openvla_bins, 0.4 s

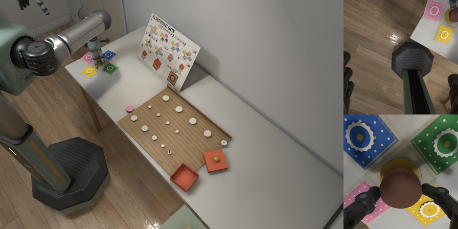R -473 -366 1720, -1 58 81, 36 76 -54, 53, tips 0 -36 145, 23 89 139, 0 34 146, -23 90 138. L -730 -567 1438, -1 58 82, 91 34 -23, 126, tips 0 76 145, 23 -74 147, 0 -74 147, -23 -74 147. Base. Camera 1252, 1 -58 -82

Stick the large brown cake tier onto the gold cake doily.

127 129 129 128 128 128 77 128 128 128 128 128 128 128 128 128 128 128 128 128 128 128 128 128 128 255 128 128 128 128 128 128 128 128 128 128 128 128 128 128 128
